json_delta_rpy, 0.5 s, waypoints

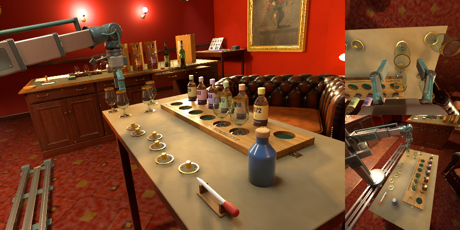R 611 -362 137, 0 0 -100, 80 60 0, 69. Base. Camera -310 -791 309, 93 21 -31, 19 -98 -9

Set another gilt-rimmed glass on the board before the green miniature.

{"arm": {"position": {"x": 0.2, "y": 0.6, "z": -18.0}, "rotation": {"roll": 0.4, "pitch": -0.3, "yaw": 0.0}, "grip": 0.65}, "base": {"forward": 0.1, "left": 0.0, "turn_left": 0.0}}
